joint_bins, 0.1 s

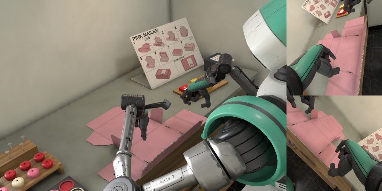R joints 16 20 -12 136 22 -103 14, 413 -146 130, -1 1 -100, 97 26 0, 26, tips 16 18 106, 16 75 108, 6 43 74, -10 41 66, -21 39 59. L joints 56 48 -53 114 66 -69 6, 474 94 121, 0 1 -100, -66 75 1, 19, tips 15 -23 124, 15 -69 125, 6 -43 74, -10 -40 66, -21 -39 59. Torso joints 282. Base. Camera -194 723 808, 62 -60 -50, -73 -68 -9

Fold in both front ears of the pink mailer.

128 128 128 128 128 128 128 68 128 128 128 128 128 128 128 128 128 128 128 128 128 128 128 123 137 130 139 119 128 146 47 128 127 128 128 128 128 128 128 128 128 128 128 128 128 128 128 128 128 128
